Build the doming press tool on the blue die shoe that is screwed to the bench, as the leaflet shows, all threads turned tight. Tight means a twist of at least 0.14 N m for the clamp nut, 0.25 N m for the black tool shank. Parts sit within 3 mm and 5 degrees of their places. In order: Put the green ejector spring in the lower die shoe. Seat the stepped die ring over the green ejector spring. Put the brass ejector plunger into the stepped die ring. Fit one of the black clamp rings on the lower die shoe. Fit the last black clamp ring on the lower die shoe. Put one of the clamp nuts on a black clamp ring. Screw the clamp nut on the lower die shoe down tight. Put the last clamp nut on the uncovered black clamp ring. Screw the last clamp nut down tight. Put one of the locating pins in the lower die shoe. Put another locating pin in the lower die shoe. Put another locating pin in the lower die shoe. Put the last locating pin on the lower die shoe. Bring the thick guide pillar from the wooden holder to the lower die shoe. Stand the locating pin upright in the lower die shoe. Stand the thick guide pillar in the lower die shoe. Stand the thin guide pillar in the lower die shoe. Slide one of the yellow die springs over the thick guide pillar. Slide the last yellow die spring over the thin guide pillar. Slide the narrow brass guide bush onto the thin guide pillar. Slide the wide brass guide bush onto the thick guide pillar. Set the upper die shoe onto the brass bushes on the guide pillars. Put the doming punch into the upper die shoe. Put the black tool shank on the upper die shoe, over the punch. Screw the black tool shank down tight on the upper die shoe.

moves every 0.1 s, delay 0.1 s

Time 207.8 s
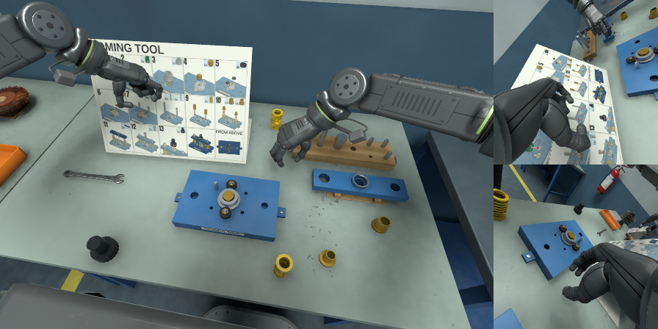C554 R532613332499600501401499485027t513520605i520559605m505559606r491534555l482533550e600555284 L444591356500600500407500462026t513487591i513434592m506463563r491466556l482467550e387549284 E509553

R574501514500517499500e530501472
R574501515500518499500e525500475
R574501515500518499500e521499478
R574502514500518500500e518501480
R574502514500518500500
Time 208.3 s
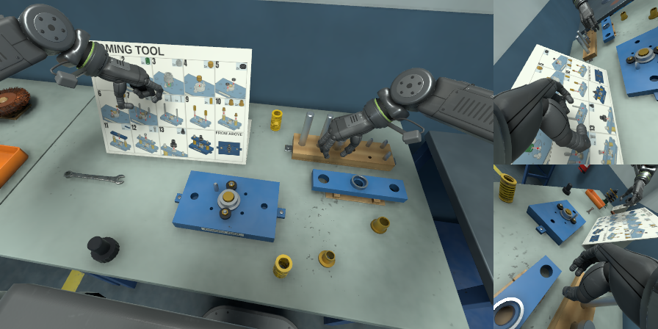C554 R562614338500600500400500509027t513520605i520559605m505559606r491534555l482533550e613556272 L444592356500600500407500462026t513487591i513434592m506463563r491466556l482467550e387549284 E509553

R573500515500518500500
R573501514500517499500
R572501514500517499500
R563506512500515499500e500503500
R546513509500513499500e498505501
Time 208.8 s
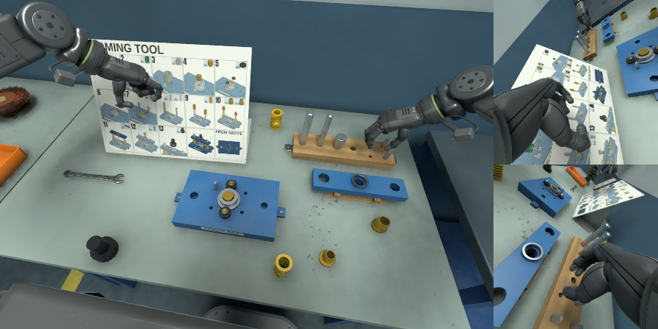C554 R591614343499600500406499533027t513520605i520559605m505559606r491534555l482533550e618557266 L444591356500600500407500462026t513487591i513434592m506463563r491466556l482467550e387550284 E509553

R528516505500509499500
hold
hold
R501501499
hold
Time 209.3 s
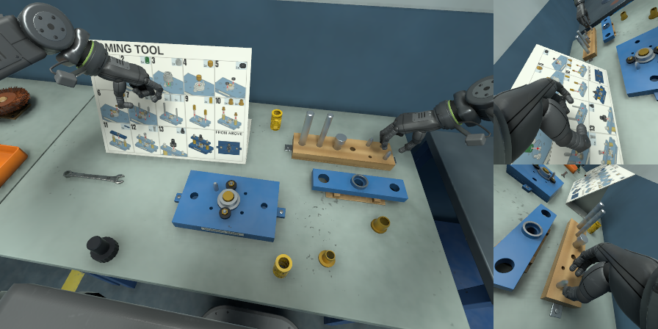C554 R601619345500600500409500542027t513520605i520559605m505559606r491534555l482533550e617559266 L444591356500600500407500462026t513487591i513434592m506463563r491466556l482467550e387550284 E509553

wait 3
R498500499
hold
hold
R499499499
hold
hold
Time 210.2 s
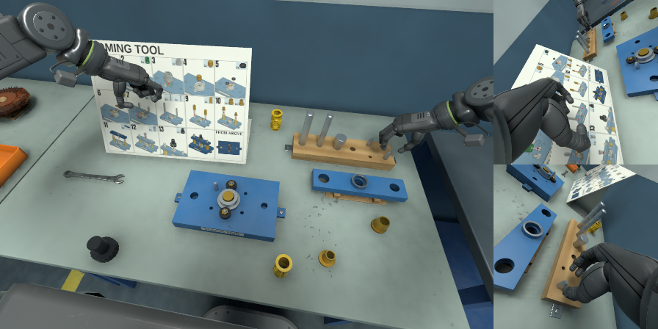C554 R600619345500600500409500542027t513520605i520559605m505559606r491534555l482533550e617560266 L444591356500600500407500462026t513487591i513434592m506463563r491466556l482467550e387550284 E509553

R500512500t500505500i500495500m501494500
R500524500
R500524500t500505500i500494500m500494499
Rt500504500i500494500m500493499
R500505499t500504500i500494500
Rt500505500i500494500m500495500
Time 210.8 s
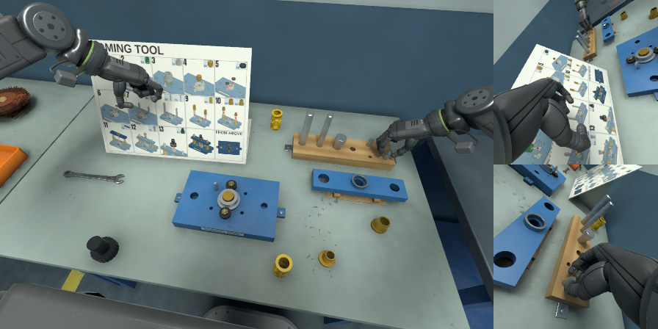C554 R600626346500600500409500542014t513525605i520552606m505551605r491534555l482533550e616563267 L444591356500600500407500462026t513487591i513434592m506463563r491466556l482467550e387550284 E509553

Rt500505500i500494500m500495500
Rt500501500i500494500m500495500
Rt500504499i500498499m500499499
Rt501510497i499497498m499498498r500500498l501501498
hold
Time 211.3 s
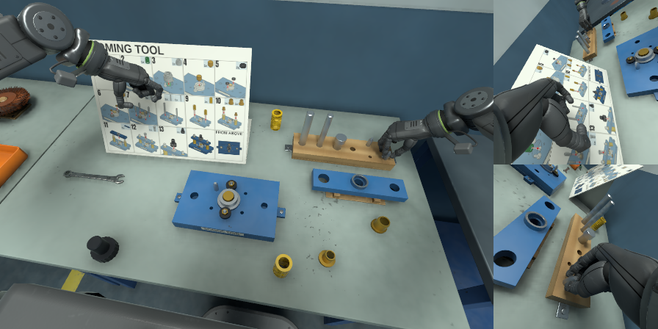C554 R600626346500600500409500542006t513527605i520546606m506546606r491534555l482533550e616563267 L444591356500600500407500462026t513487591i513434592m506463563r491466556l482467550e387550284 E509553

R500499499t501510497i499495498m500496498r500500498
R500497499m500495498r500500498l500500498
R500494499r500500498
R500490499
R500487499r500500498l500500498
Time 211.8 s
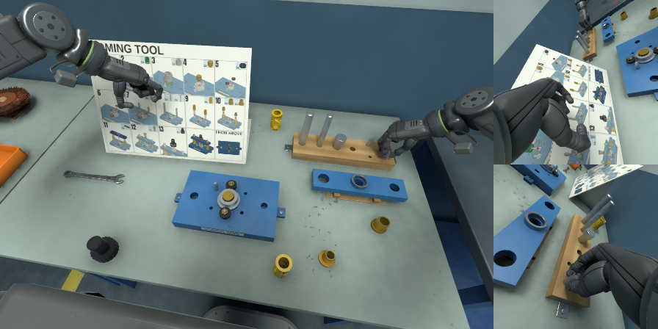C554 R600626346500600500409500542004t513530605i521547606m505546605r492534552l482533547e616563267 L444591356500600500407500462026t513487591i513434592m506463563r491466556l482467550e387550284 E509553

R500485499
R498483498
R490482496500496500500r500501498l500501498
R479482492500493500500
R461487488500488500500e500490501
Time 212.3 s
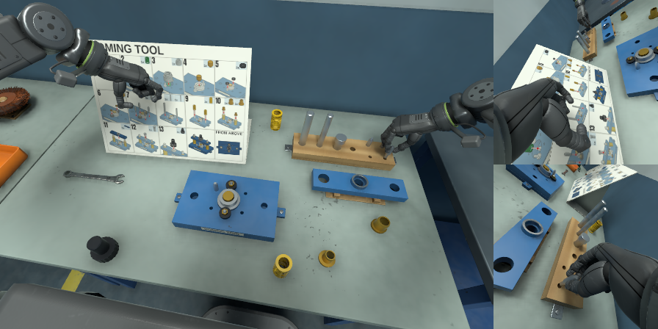C554 R600620345500600500409500542004t513530605i521546606m505546605r492534550l482534545e617560266 L444591356500600500407500462026t513487591i513434592m506463563r491466556l482467550e387550284 E509553

R446492484500485500500e499493502
R436496480500483501500e497494505
R431498478500482501500e494497509
R430499478500482501500e491498512
R429499478500481500500e487498517
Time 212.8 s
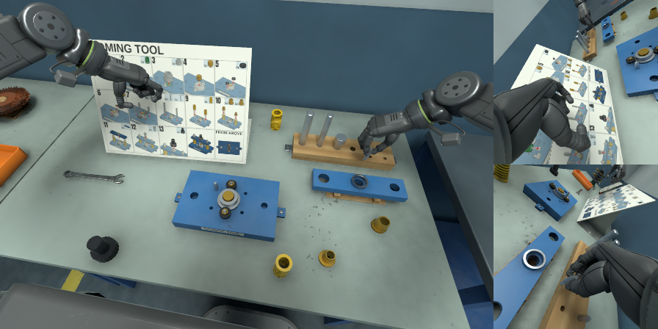C554 R580617340500600500403500523004t513530605i521546606m505546605r492535549l482534544e617557266 L444591356500600500407500462026t513487591i513434592m506463563r491466556l482467550e387550284 E509553

R429499478500481501500e484499520
R429499478500481501500
R429499478500482501500
R429500477500482500500
R430499477500482500500e469502529
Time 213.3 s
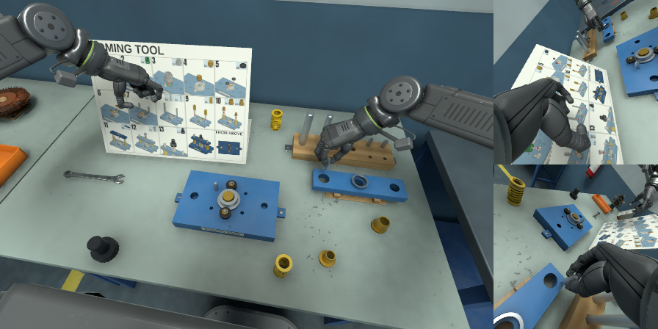C554 R551617333500600501400500498004t513530605i521546606m505546605r492535549l482534544e611557274 L444592356500600500407500462026t513487591i513434592m506463563r491466556l482467550e387550284 E509553

R430499478500481501500e465500530
R430499478500481501500
R430499478500482501500
R431499478500483500500
R435501479500484500500e452503526
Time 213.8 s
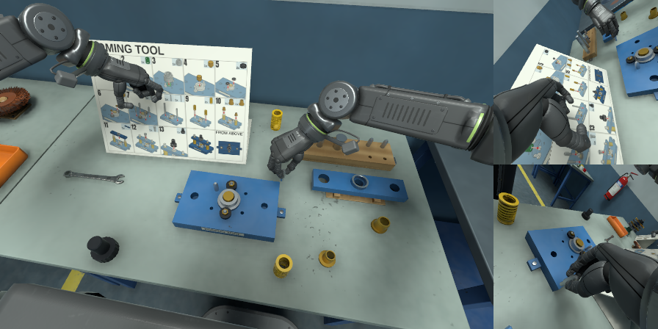C554 R523617325500600500404500472004t513530605i521546606m505546605r492535549l482534544e598557286 L444592356500600500407500462026t513487591i513434592m506463563r491466556l482467550e387550284 E509553

R450507483500486501500
R467513489500489501500
R484513493500493501500
R494508497
hold
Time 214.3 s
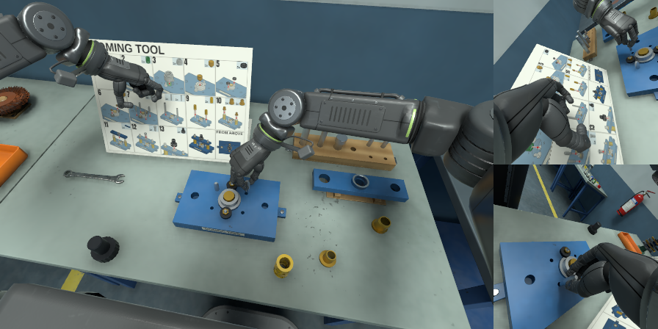C554 R503620319500600500411500455004t513530605i521546606m505546605r492535549l482534544e584560293 L444591356500600500407500462026t513487591i513434592m506463563r491466556l482467550e387550284 E509553

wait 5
R502499499
hold
hold
hold
R501500499
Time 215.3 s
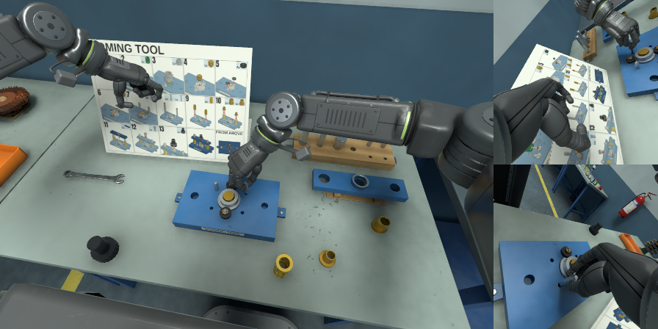C554 R503621319500600500411500454004t513530605i521546606m505546605r492535549l482534544e583560293 L444591356500600500407500462026t513487591i513434592m506463563r491466556l482467550e387550284 E509553

R501501499
R501503499
R501504499
R501505499
R501507499
R501510499
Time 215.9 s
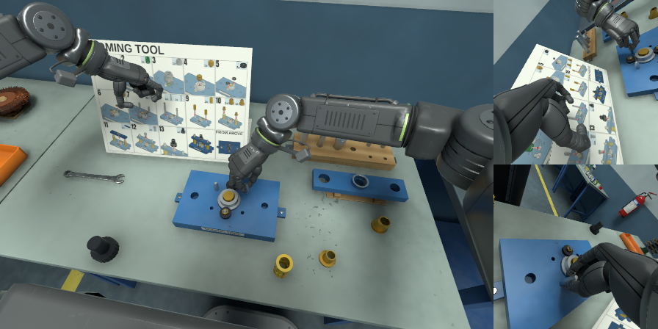C554 R503622319500600500411500454004t513530605i521546606m505546605r492535549l482534544e583561293 L444591356500600500407500462026t513487591i513434592m506463563r491466556l482467550e387550284 E509553

R501512498
R501510498
hold
hold
R501500499
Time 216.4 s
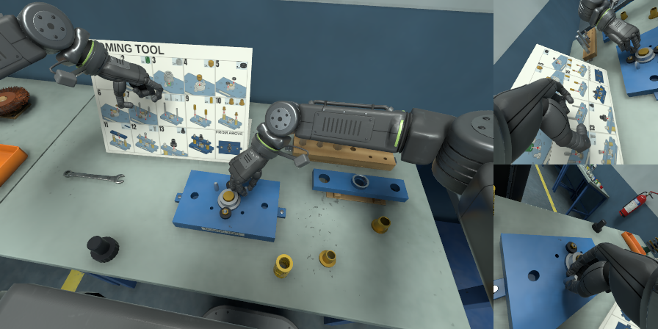C554 R503626319500600500411500454004t513530605i521546606m505546605r492535549l482534544e583564293 L444591356500600500407500462026t513487591i513434592m506463563r491466556l482467550e387550284 E509553

hold
hold
Rt501505499i499497499m500498499
Rt499500500i500499500m500499500
Rt500499500i500501500m500501500
